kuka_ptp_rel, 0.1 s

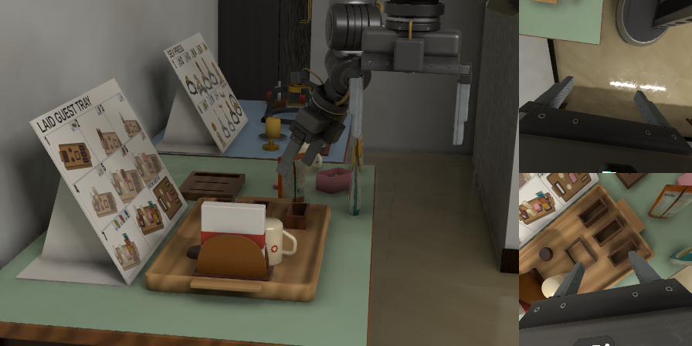R joints 109 9 -129 119 -69 -20 43, 518 -183 142, 41 -21 -89, -46 -89 0, 80. L joints 143 50 -122 140 -72 29 -104, 360 321 323, 0 0 -100, -99 15 0, 110. Torso joints 741. Base. Camera 439 1334 546, 9 -96 -27, -99 -10 2

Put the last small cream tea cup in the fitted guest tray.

R: PTP_REL {A1 0.33, A2 3.84, A3 -0.78, A4 1.17, A5 0.61, A6 -0.92, A7 -2.63}
